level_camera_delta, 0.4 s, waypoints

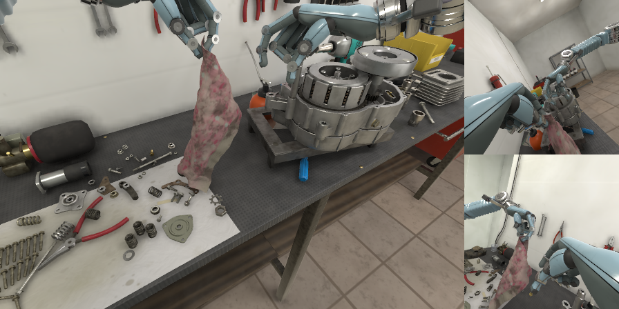R 85 167 434, -45 87 -19, -75 -25 61, 21, tips 17 58 128, 16 119 128, 7 70 82, -10 63 72, -21 61 63. L -49 129 427, 32 95 -2, -81 26 -52, 0, tips 15 -78 126, 19 -89 127, 7 -72 68, -10 -65 58, -22 -63 51. Head -19 41. Camera 1356, 0 66 75, 100 0 0

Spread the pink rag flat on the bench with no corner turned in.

R498484508496495500498t499502501i500500499m500498499r500500500l501500500 L495480495523519507500t502484493i502518492m500503499r500500500l501501500 E501500
